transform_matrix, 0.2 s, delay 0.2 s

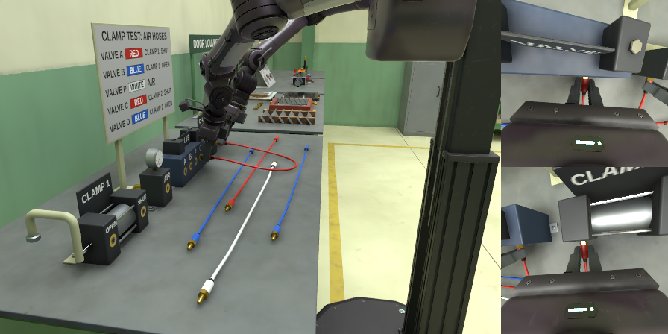R 571 -209 48, 33 25 -91, 1 -97 -26, 14. L 572 -38 47, 27 -25 -93, 0 -97 26, 14. Base. Camera 241 1004 382, 18 -93 -32, -98 -19 0
right matrix: 0.944 0.007 0.331 0.571 -0.079 -0.965 0.249 -0.209 0.321 -0.261 -0.910 0.048; gripper: 0.014
left matrix: 0.964 0.000 0.266 0.572 0.069 -0.966 -0.249 -0.038 0.257 0.259 -0.931 0.047; gripper: 0.014
base: 0.000 0.000 0.000

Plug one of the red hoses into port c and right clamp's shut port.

right matrix: 0.944 -0.007 0.330 0.566 -0.092 -0.965 0.245 -0.211 0.317 -0.261 -0.912 0.057; gripper: 0.028
left matrix: 0.963 0.015 0.268 0.568 0.083 -0.966 -0.245 -0.035 0.255 0.258 -0.932 0.056; gripper: 0.028
base: -0.001 0.000 0.000
